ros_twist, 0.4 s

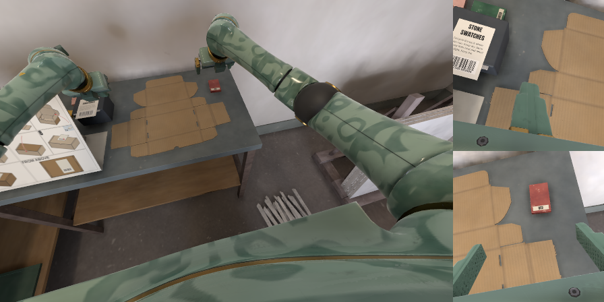R 720 -125 205, 62 3 -79, 5 -100 0, 110. L 712 280 179, 60 3 -80, 5 -100 -1, 0. Base. Head -15 58. Camera 125 -17 583, 51 -13 -85, -25 -97 0

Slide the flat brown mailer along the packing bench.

right_twist: {linear: {x: 0.000, y: 0.000, z: -0.088}, angular: {x: 0.00, y: 0.00, z: 0.00}}
right_gripper: {position: 0.110}
left_twist: {linear: {x: 0.001, y: 0.001, z: -0.086}, angular: {x: 0.00, y: 0.00, z: 0.00}}
left_gripper: {position: 0.000}
cmd_vel: {linear: {x: 0.000, y: 0.000}, angular: {z: 0.000}}
head: {pan: 0.00, tilt: 0.00}
